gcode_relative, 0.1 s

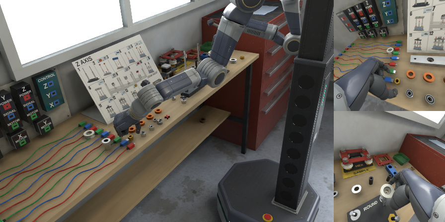R 439 -175 110, 27 21 -94, 61 -79 0, 24, tips 14 18 124, 15 69 125, 7 44 66, -10 42 59, -22 41 54. L 373 574 53, 20 -28 -94, -82 -58 0, 35, tips 15 -12 125, 15 -81 126, 6 -43 74, -10 -40 66, -22 -39 60. Base. Camera -366 1196 698, 56 -65 -51, -79 -61 -8

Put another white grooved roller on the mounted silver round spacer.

T1 G91 G1 X0.1 Y-1.2 Z-3.5 A0.0 B0.0 C0.0 S9.1
T2 G91 G1 X2.7 Y-2.6 Z-8.0 A0.0 B0.0 C0.0 S28.0
T2 M100 (thumb) 0.9 -8.6 0.0
T2 M100 (index) 0.0 8.0 0.0
